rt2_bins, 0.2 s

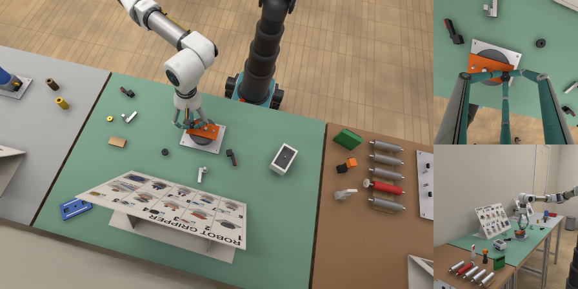R 549 -175 78, 0 0 -100, -20 -98 0, 19, tips 0 -16 199, 13 7 199, -15 8 199. Base. Camera 924 12 875, -38 -9 -92, -29 96 2

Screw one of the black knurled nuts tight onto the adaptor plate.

0 128 128 131 128 128 155 227 128 123 130 135 130 130 121 134 130 128 128 128
